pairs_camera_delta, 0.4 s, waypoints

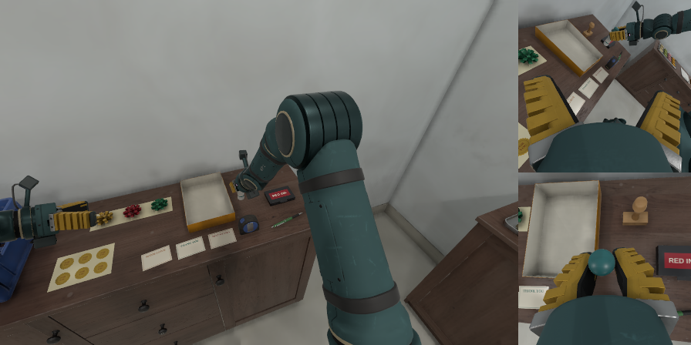R -66 44 826, -33 20 92, 87 -32 38, 20. L -407 96 571, 74 -9 67, 68 9 -73, 87. Camera 715, 0 -76 -65

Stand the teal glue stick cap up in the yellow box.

R: position x=-68 y=+32 z=+7 rotation rx=+0.0 ry=+0.4 rz=+0.3 grip=-13 | L: position x=+0 y=+0 z=+0 grip=+1
